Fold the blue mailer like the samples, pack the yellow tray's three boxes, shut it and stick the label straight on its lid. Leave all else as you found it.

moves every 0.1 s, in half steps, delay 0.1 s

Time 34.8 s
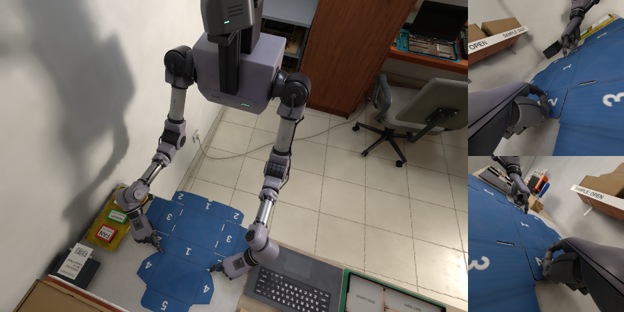C557 R416775321512596477547474416000t532578594i527611621m505540564r489537559l473536555e434729423 L496775292475596490590527535000t533422594i526390621m505460564r489463559l473464555e547729382

Li500502501 B496501499
Ri500498501 Li500503501 B497501499
R503508505i500499500 B498501500
B497501500
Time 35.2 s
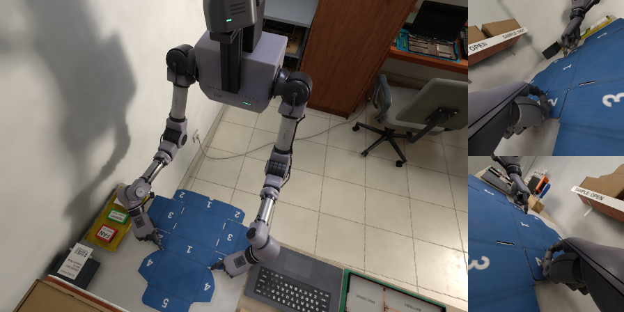C557 R417775323512596477546474415000t532578594i527611622m505540564r489537559l473536555e435729425 L496775294475596490590527534000t533422594i526389622m505460564r489463559l473464555e548729383

Li500502501 B494501499
Ri500497501 B492502498
Ri500496501 Li500502500
Li500503500
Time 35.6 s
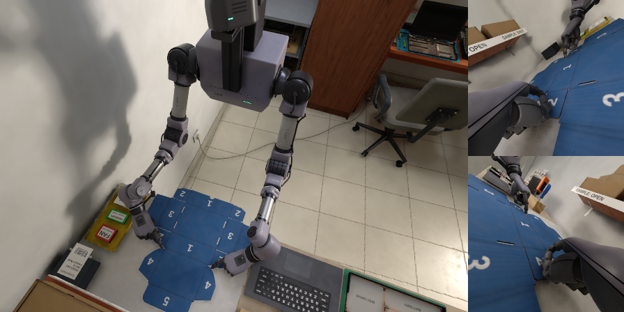C557 R417775325512596477546474415000t532578594i527611621m505540564r489537559l473536555e436729427 L497775296475596490590527534000t533422594i527389622m505460564r489463559l473464555e549729385

Li500502500
Li500503501
Ri500496502 Li500504501
Li500504502
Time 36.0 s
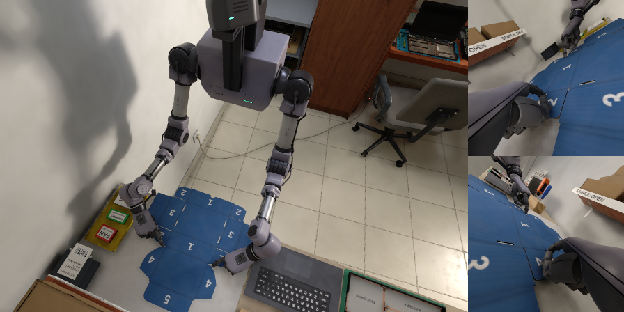C557 R418775326513596476546473415000t532578594i526610621m505540564r489537559l473536555e436729427 L497775296475596490590527534000t533422594i527389621m505460564r489463559l473464555e550729385

hold
Li500504502
Li500503501
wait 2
R498482508500500500500 L503484501500500500500
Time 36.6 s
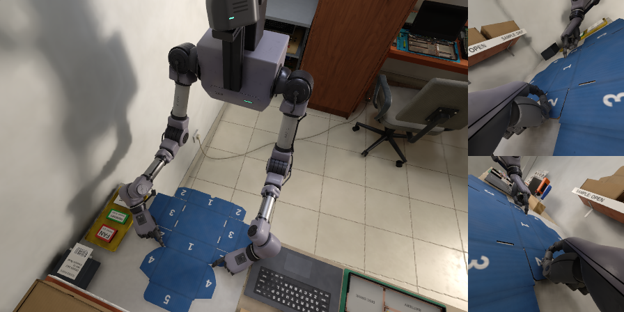C557 R418775326513596476546473416000t532578594i526610621m505540564r489537559l473536555e436729427 L497775296475596490590527534000t533422594i526390621m505460564r489463559l473464555e550729385

R495466519 L503470501500504500500
R501464547499500498500i500499500 L487472505501512502500i500501501
R509476573496500497500i500502499 L468486509499522503500i500498500
R517484596495500498500i500503499 L453494515500530504500i500498499
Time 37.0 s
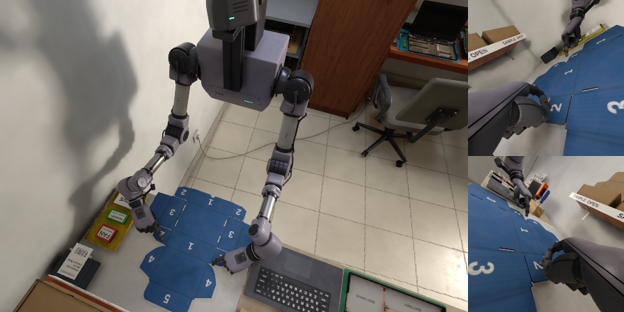C557 R418769332513596475546472416000t532578594i526607623m505540564r489537559l473536555e435730432 L496771297474596492592528529000t533422594i526392622m505460564r489463559l473464555e550728384

R522488605494502497500 L449500519500534504500i500498499
R526490604494502494500 L448500518500536504500
R529494601493502495500 L446500519500534504500
R537500599493504495500 L443498518500534504500
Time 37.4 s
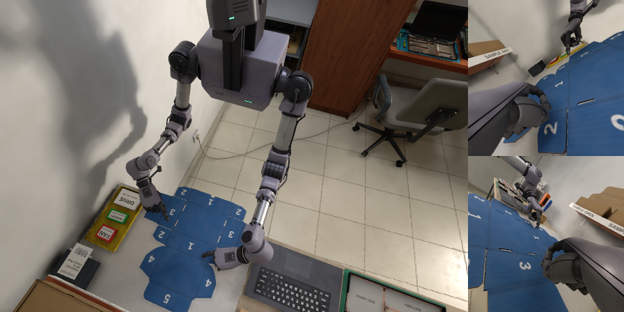C557 R422766353515594471544467417000t532578594i526610622m505540564r489537559l473536555e436735455 L485771301469595498595531506000t533422594i526390621m505460564r489463559l473464555e544724378

R546508596492508493500 L443500518500534504500
R554512589490510494500 L449504515500530504500
R560516588488510495500 L455508514499526503500
R563518588488510495500 L472518511501518502500
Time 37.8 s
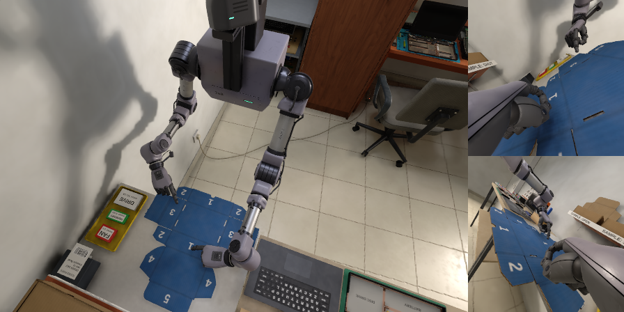C557 R432768372516592463538460417000t532578594i526610622m505540564r489537559l473536555e441734481 L474771304467594506593534484000t533422594i526390621m505460564r489463559l473464555e535716370

R563518584487512493500 L487524505
R568524568484512493500 L498526501
R569532551480512493500 L500522500
R571540533475514491500 L502518499
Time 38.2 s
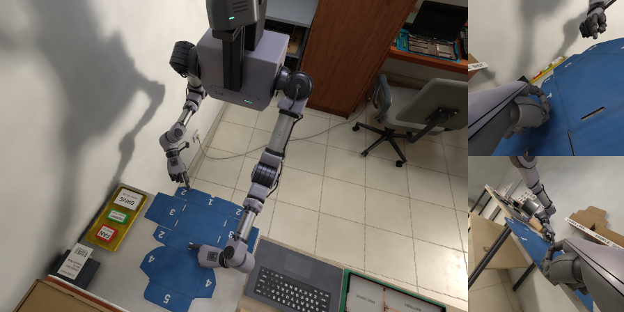C557 R445772388516587453529450418000t532578594i526610622m505540564r489537559l473536555e456727501 L471776306467594508592534479000t533422594i526389621m505460564r489463559l473464555e532710365

R572544522470516491500 L502516499
R570550511470514491500 L500514500i500503501
R559552499473512492500 Li499505502
R539558480478510494500
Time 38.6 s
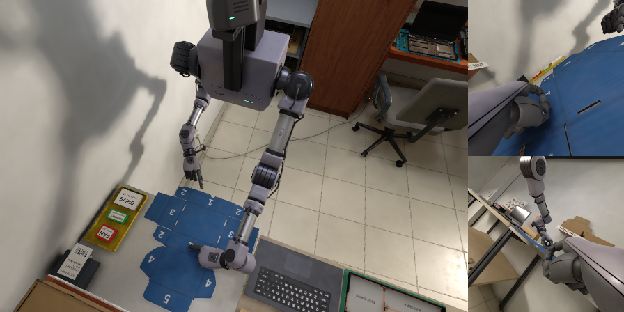C557 R460781391515575435517433427000t532578594i526610622m505540564r489537559l473536555e468722507 L471777305465593508591536479000t533421593i527385619m505460564r489463559l473464555e532708362

R522560462482508496500 Lt500502502
R505546447489504497500 Li499506503
R495528446 Li499507503
R494488464 Lt500503503i499508503
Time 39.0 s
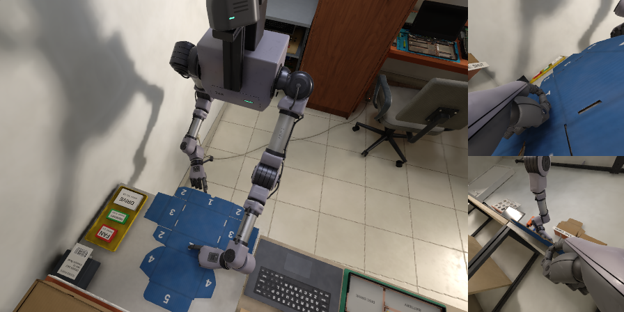C557 R464791383513567427511426434000t532578594i526610622m505540564r489537559l473536555e466727498 L471777305465593508591536479000t533421593i527386620m505460564r489463559l473464555e532708362

R497450486 Li499509503
R500428500 Li499510504
R499426498 L502512503
R496422493501500502500i500501499 Lt500502502i499510504
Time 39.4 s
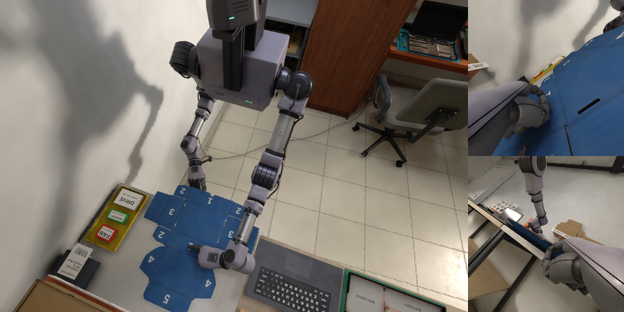C557 R464781379513567427512426434000t532578594i526609622m505540564r489537559l473536555e470727497 L471777305465593509591536479000t533422594i527387620m505460564r489463559l473464555e531707362

R493424488503500501500
R492428482502498499500i500502499
R489432476500494500500i500503499 Li499510503
R483432470497490499500 Li499511503
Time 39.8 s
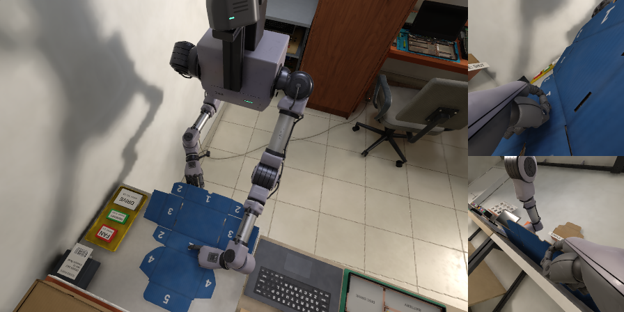C557 R462766376514568428512427433000t532578594i526609622m505540564r489537559l473536555e480724497 L471777305465593509591536479000t533422594i527388621m505460564r489463559l473464555e531707362

R481434465499488498500i500503499
R479436459501488497500 Li499512504
R479442459503488498500
R487464473 Li499512504
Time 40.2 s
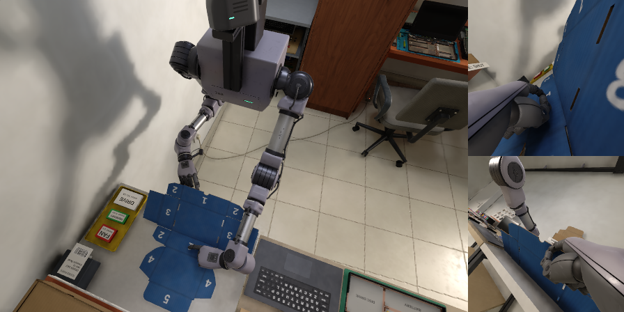C557 R459753369521568430517427434000t532578594i526609622m505540564r489537559l473536555e479728490 L470777305465593509591536479000t533422594i527388620m505460564r489463559l473464555e531708362

R496490493i500503499 Li499513504
R510524517498504501500 Lt500501502
R517550534498510501500
R523566545498514501500i500502499 Li499513504
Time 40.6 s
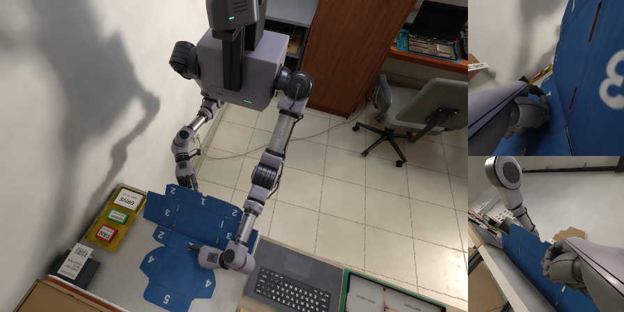C557 R458753368521568430518427434000t532578594i527611621m505540564r489537559l473536555e478729488 L470777305465593509591536479000t533422595i527389621m505460564r489463559l473464555e531708362

R523566545498514501500
R518566540501512502500i500501499
R516568537505508502500 L504510503i499514505
R513568532 L504494503
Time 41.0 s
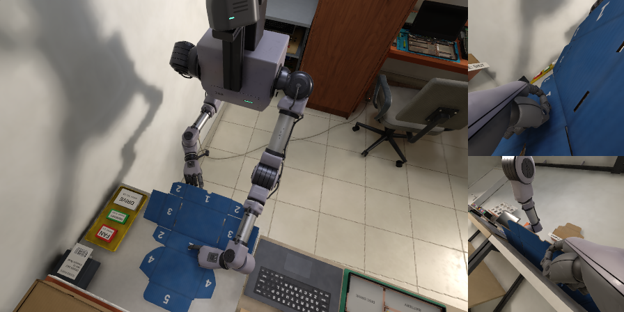C557 R462767377514568428513427433000t532578594i527612620m505540564r489537559l473536555e481724496 L470777305465593509591536479000t533422595i527389621m505460564r489463559l473464555e531707362

R509564532503500501500i500499500 L505476504
R493518541508496502500i500498501 L513468520498492497500t500499499i499512503
R477470549514492504500 L521468538499484498500i499508502
R464442554518490504500 L532476562499478498500i501491497
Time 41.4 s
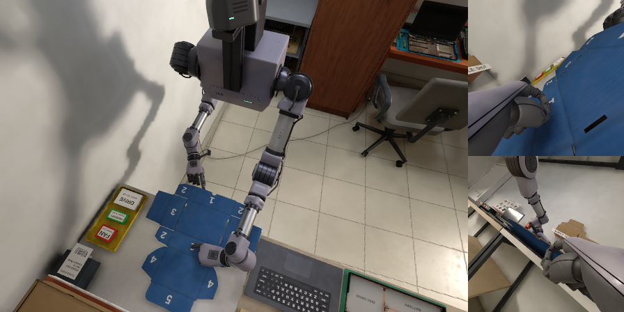C557 R462774384513572431514430430000t532578594i527611621m505540564r489537559l473536555e476723501 L472771307466594506592535482000t533423596i525403625m505460564r489463559l473464555e533714368

R455434546521488504500 L537478578501472497500i501487496
R444426527522488506500 L541482582502466499500t500500499i501488496
R434426505523488508500 L540494576500462500500i501494498
R425424485523488508500 L536506565499464498500
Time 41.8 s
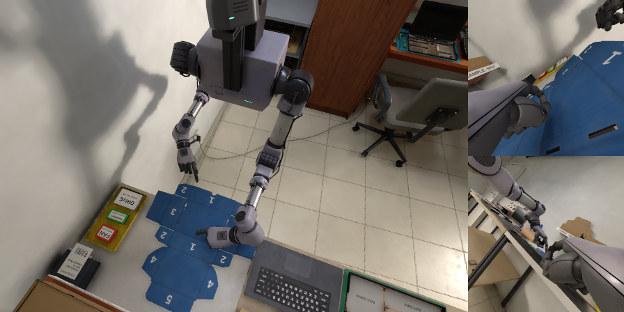C557 R453761393516581444523442422000t532578594i526610621m505540564r489537559l473536555e470719510 L480767322466594499594534501000t533422595i526391622m505460564r489463559l473464555e539730393

R419428470522486506500 L527514553501470497500
R422436459519488505500 L519520538502480499500
R428448449520492507500 L511526524500490500500
R436462435518496508500 L507530512500496500500
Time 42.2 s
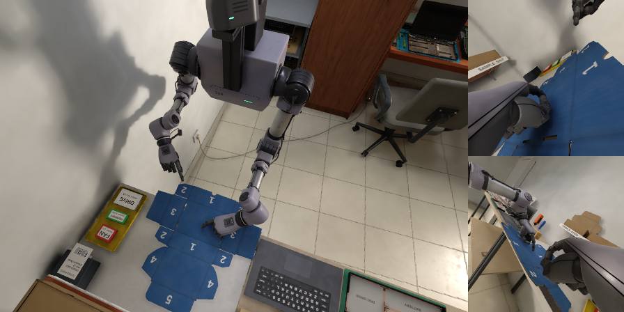C557 R436747387517590459533455417000t532578594i526610621m505540564r489537559l473536555e441723506 L485771332468594493592533519000t533422594i526390621m505460564r489463559l473464555e542735414

R442480420513496507500 L504526503
R440490410510496506500 L503526501
R441496407509498504500 L501524502
R445498405509498504500 L501520502
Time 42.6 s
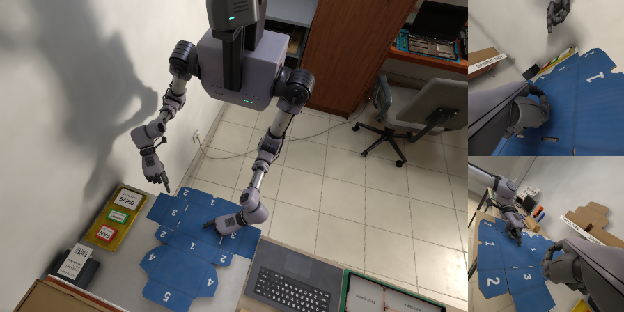C557 R424744370514594468537465414000t532578594i526610621m505540564r489537559l473536555e427729484 L485776333468594493592533520000t533422594i527388621m505460564r489463559l473464555e543736416

R446500407509498504500 Li500503501
R445502405509498504500
R446506407509498504500 L499510503i499506502
R451516413507498505500
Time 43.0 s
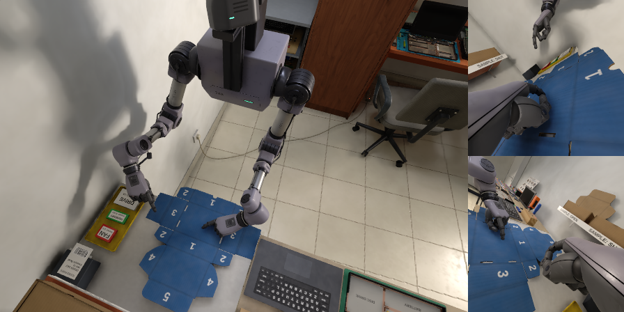C557 R413744350512596475540472413000t532578594i526610621m505540564r489537559l473536555e424732456 L485777333466594493592535520000t533422594i527386619m505460564r489463559l473464555e544736416

R455532415505498504500 Lt500501501i499506503
R460548417 Lt500501502i499506503
R468560422 Li499507503
R476556440 Li499509503
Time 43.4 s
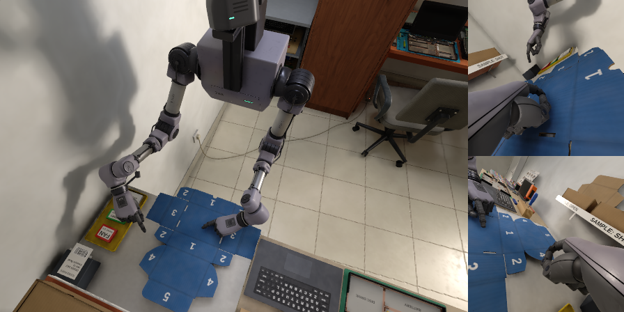C557 R404751333511597478541475412000t532578594i526610621m505540564r489537559l473536555e424728434 L485777333466594493592535520000t533421594i527386620m505460564r489463559l473464555e544736416

R487532468 Li499510504
R496512493 Li499510504
Lt500501501i499510504
Li499511504
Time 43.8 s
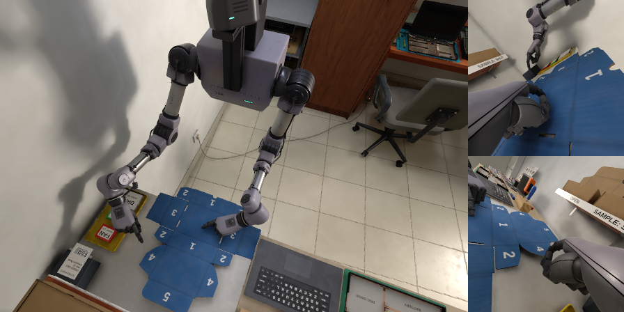C557 R402757326511597478541475412000t532578594i526610621m505540564r489537559l473536555e424724426 L485777333466594493592535520000t533422594i527387620m505460564r489463559l473464555e544736416

Lt500502501i499512504
Li499512504
R499502503 Li499513504
hold
Li499513504
R499500503 Lt501500501
Li499513504
Li499514504
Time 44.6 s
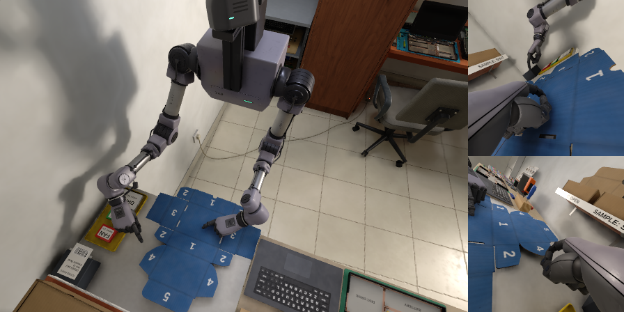C557 R402757326510597478541475412000t532578594i526610621m505540564r489537559l473536555e424725427 L485777333465594493591535520000t533423595i527388621m505460564r489463559l473464555e544736416

Rt503502500i501505498m500499505r500500501
Rt514508497i502516492m500502530r501497513l500499504
Rt520515492i502522487m500539560r500516550l500503526 Lt499500500
Rt519520484i503523483m500599543r495569559l493536549 Lt499499499i499514505
Rt510519482m500604511r491602528l485576534
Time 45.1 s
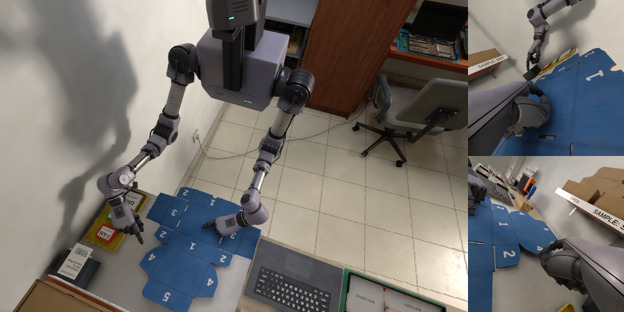C557 R402757326510597478541475412000t546585592i528625614m505543597r489534577l474534562e424725427 L485776333465593493591536520000t533423595i527389621m505460564r489463559l473464555e544736416

Rt503511488r492586494l483579506
Rt499505494i501505494l489552482 Li498515504
Rt498502498i501505495m500510491r499513490
R498506501m500507493r499507493l498507493
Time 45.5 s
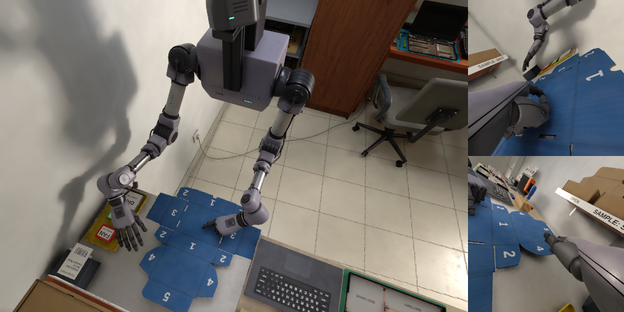C557 R402757326511597478541475412025t557603575i530640601m505646609r481636606l457615592e424725427 L485776333465593493591536520000t532422595i527389621m505460564r489463559l473464555e544736416

R486538503500496500500m500506494r499506494
R470574503500490500500i500501499
R461596504501488502500i500499500r500502498 Li498515504
R466592501500488500500
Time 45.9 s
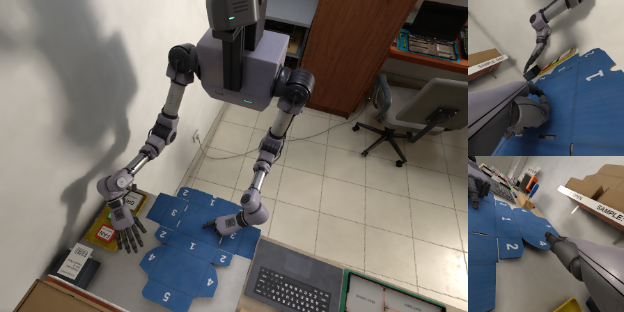C557 R399765327511597478544475414030t556604574i530644597m505653602r480644598l456622585e422723426 L485776333465593493591536520000t532422595i527389621m505460564r489463559l473464555e544736416

R488572495500490500500
R509550488500492500500 Li498515505
R531528482501494502500i500501500
R543510483
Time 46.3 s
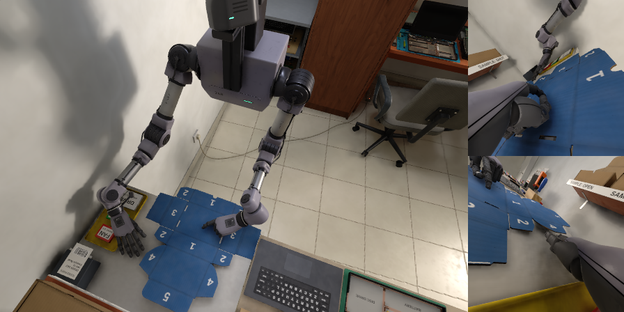C557 R395780325513597479550475417029t556604574i530643597m505653602r480644598l456622585e418717417 L485776333465593492591536520000t532422595i526390621m505460564r489463559l473464555e544736416

R544494489496498497500
R543486494493496495500i500500499
R536478503489492492500i500501498
R535470506485488490500 Li499515504
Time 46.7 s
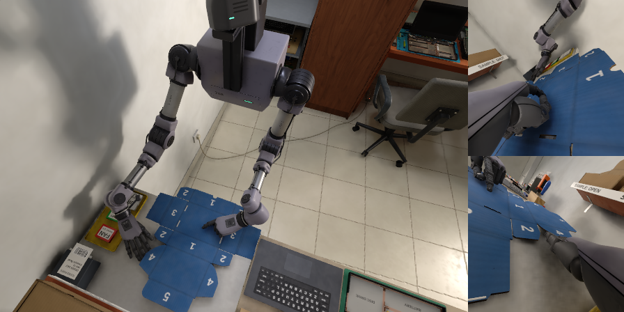C557 R404780322515596477552473419030t556604574i530643598m505653602r480644598l456622585e423719417 L485776333465593493591536520000t532422595i527389621m505460564r489463559l473464555e544736416

R528468509485482490500i500501498
R525468511488476491500
R521468513493470492500 Li498515504
R518468515497466495500
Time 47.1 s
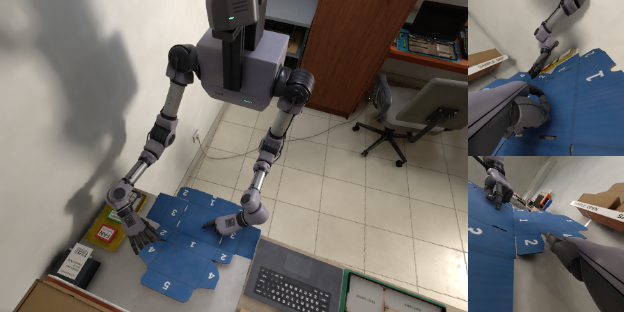C557 R410773324524593471559462429028t556604574i530640601m505653602r480644598l456622585e422721421 L485776333465593493591536520000t532422595i526390621m505460564r489463559l473464555e544736416

R518470515499462498500
R517472518500462500500i501505493
R519478526501468502500i501505492
R520486537501476502500i501506492
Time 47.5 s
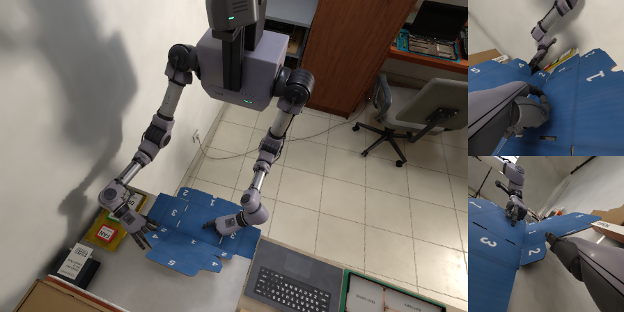C557 R413767327532592476574460446027t556604574i530639602m505653602r480644598l456622585e419716416 L485776333465593493591536520000t532422595i526390621m505460564r489463559l473464555e544736416

R524498546502482499500i501506491
R524504551501486497500i501505492
R525510553499490498500i501505491
R525514553499492498500i501505491
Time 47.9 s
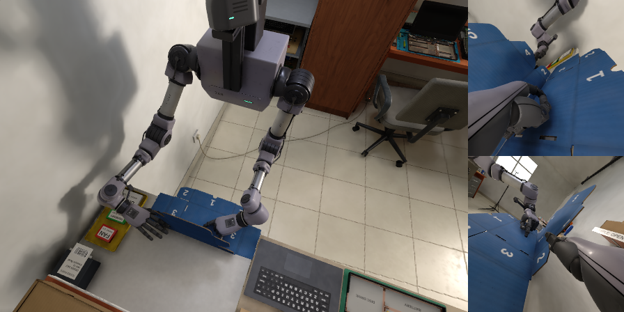C557 R417765335535592481581460457029t556604574i530642599m505653602r480644598l456622585e420719420 L485776333465593493591536520000t532422595i526390621m505460564r489463559l473464555e544736416

R518512536i501505490
R507504512i500501495
R489496476500502500500i500502497
R476492449501508502500i500501499
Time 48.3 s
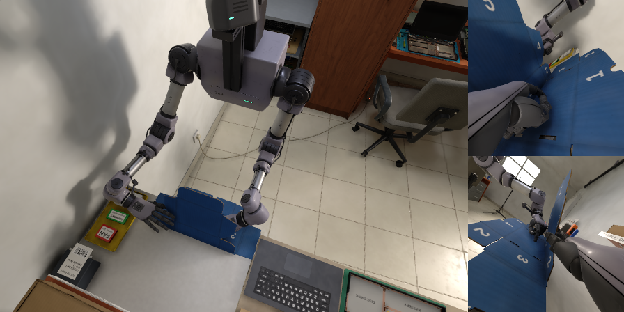C557 R420767342536591482582459459031t556604574i531647590m505653602r480644598l456622585e421723427 L485776333465593493591536520000t532422595i526390621m505460564r489463559l473464555e544736416

R469494437501514502500i500500501
R471500443502518503500i500498503
R474512457500526504500i500498504
R474520469500532504500
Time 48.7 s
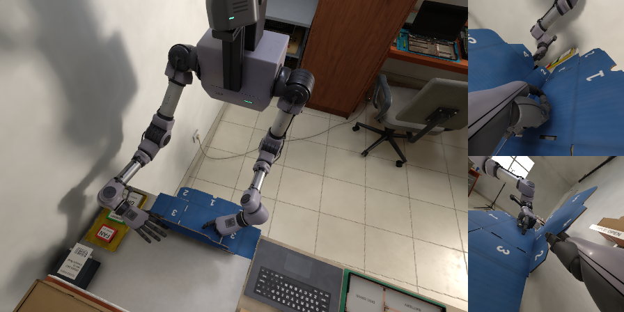C557 R415766331534592480578461452031t556604574i531647589m505653602r480644598l456622585e419716416 L485776333465593493591536520000t532422595i526390621m505460564r489463559l473464555e544736416

R473526488502536503500i500499503
R467522498503538505500i500499503
R461518512506538506500i500498503
R458512523506536506500i500498503
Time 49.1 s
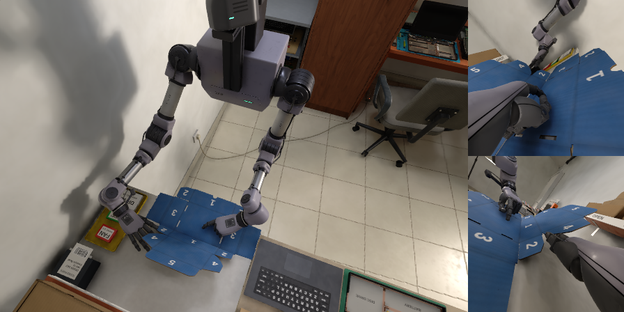C557 R409770326526593475565464434031t556604574i531646593m505653602r480644598l456622585e420719419 L485776333465593493591536520000t532422595i526390621m505460564r489463559l473464555e544736416

R456502536506536506500
R460490543506536506500i500499502
R461478549507536505500i500499501
R467472548506534503500
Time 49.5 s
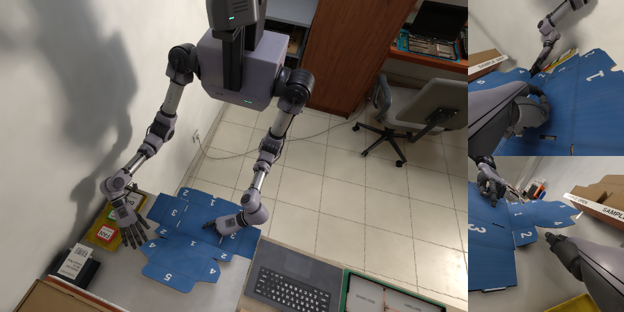C557 R399770332515595474547470417030t556604574i530644596m505653602r480644598l456622585e420725432 L485776333465593493591536520000t532422595i526390621m505460564r489463559l473464555e544736416

R480480534504522503500
R494494515500508500500
hold
R498500501500500500500
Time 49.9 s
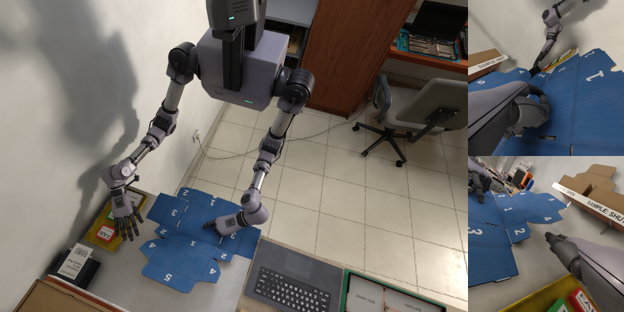C557 R394766339510596474533472410029t556604574i530643597m505653602r480644598l456622585e420728442 L485776333465593493591536520000t532422595i526390621m505460564r489463559l473464555e544736416

hold
hold
Rt500499502i500497504m500493507r500499501
Rt499492509i499491510m500458524r502482514l501493506 Li499515504
Rt493485515i497478518m500406511r507428521l509459520
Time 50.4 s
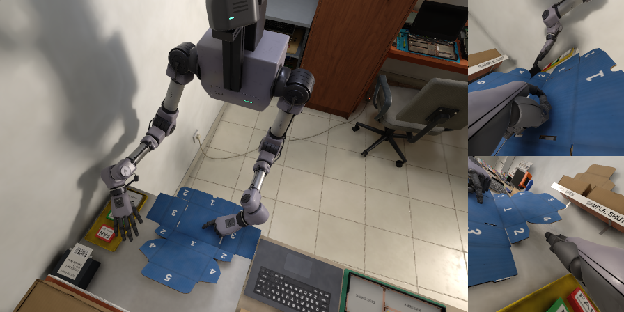C557 R394766339510596474533472410029t556604575i530643598m505652603r480644598l456622585e420728442 L485776333465593493591536520000t532422595i526390621m505460564r489463559l473464555e544736416

Rt484480517i497475518m500397464r509398485l516422501
Rt481483512m500433442r506417449l515425466
Rt486488506m500479455r502463446l508457451
Rt492494502i499493504l502490469
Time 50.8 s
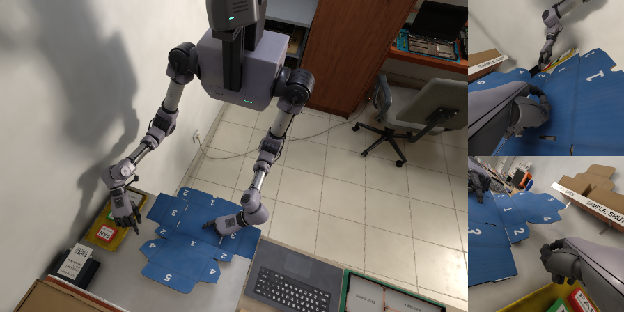C557 R394766339510596474533472410000t542585593i527617618m505541584r489542591l472545589e420728442 L485776333465593493591536520000t532422595i526390621m505460564r489463559l473464555e544736416

Rt497497501m500500493r500500493
R503502501t498499501m500501495r500501494l500501496
R512512493497488499500t499499501m500501496
R522522486496474497500t499500500
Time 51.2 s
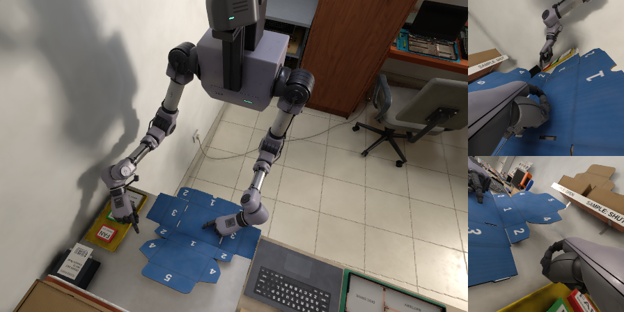C557 R394766339510596474533472410000t534578595i527611621m505540566r489536562l473536557e420728442 L485776333465593493591536520000t532422595i526390621m505460564r489463559l473464555e544736416

R528526480494466497500l500500499
R531526478493466495500t500500499
R539524480494472497500
R545518486496480497500
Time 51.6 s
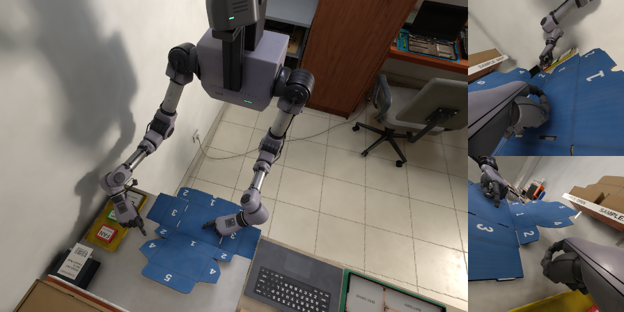C557 R399771335517595473550468420000t533578595i526610622m505540564r489537559l473536554e419725434 L485776333465593492591536520000t532422595i526390621m505460564r489463559l473464555e544736416

R543504503496490497500
R539488517495496496500
R531474531494500494500
R528470535494500494500i500501499
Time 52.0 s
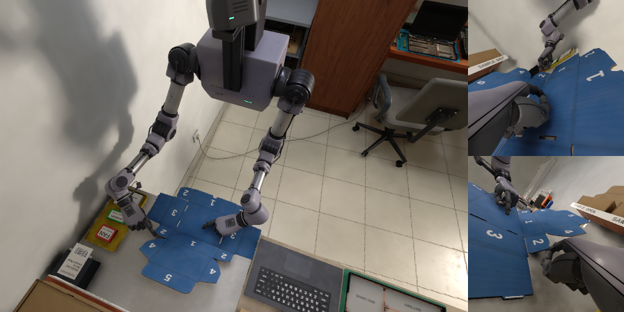C557 R408772334521593471557464426000t533578594i526610622m505540564r489537559l473536554e422726434 L485776333465593493591536520000t532422595i526390621m505460564r489463559l473464555e544736416

R537472534492500493500
R549476526492498493500i500501499
R555482517495500496500
R559486511498502497500
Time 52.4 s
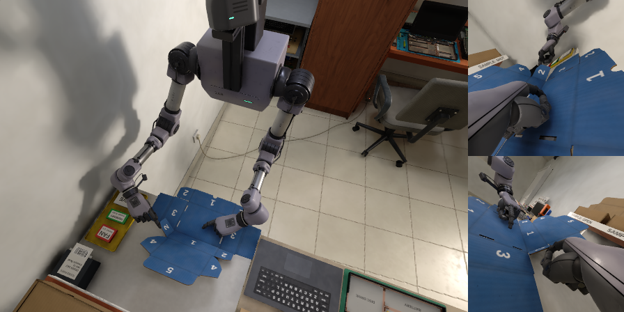C557 R415765340526591466555458428000t533578594i527611621m505540564r489537559l473536554e424730444 L485776333465593493591536520000t532422595i526390621m505460564r489463559l473464555e544736416

R565492505499506498500
R563500497500508500500
R558510486500500500500
R548520475500490500500
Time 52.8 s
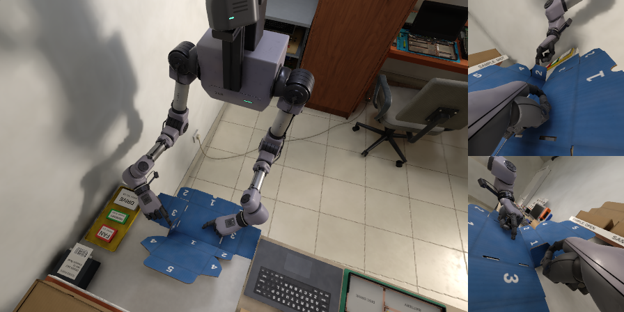C557 R427763341525590464552456426000t533578594i526610621m505540564r489537559l473536554e435734447 L485776333465593493591536520000t532422595i526390621m505460564r489463559l473464555e544736416

R535524469500490500500
R529526470500496500500
R521530472500504500500
R514530476500508500500i500500501
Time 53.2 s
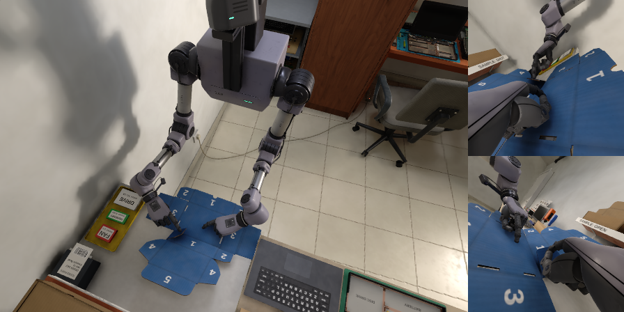C557 R436768335527590465555456429000t533578594i527611621m505540564r489537559l473536554e442734440 L485776333465593493591536520000t532422595i526390621m505460564r489463559l473464555e544736416

R507520484
R503506496i500499501
R491484517501496502500i500499500
R481468536501490502500i500499500
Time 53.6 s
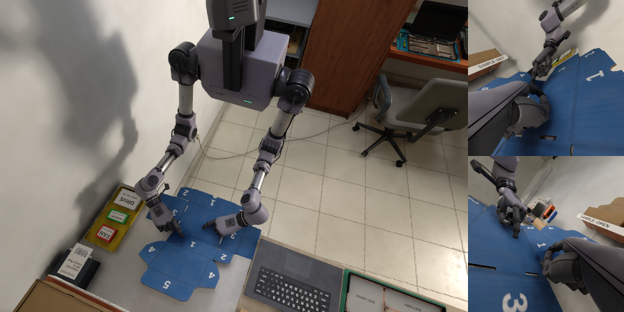C557 R438772331526590464553456427000t533578594i526610622m505540564r489537559l473536554e444733437 L485776333465593493591536520000t532422595i526390621m505460564r489463559l473464555e544736416

R468462545500498500500
R461466545500510500500i500500499 L504514503501502493500i499515505
R447478536500508500500 L504514495501514490500
R434486530500500500500i500501500 L502512487501528490500
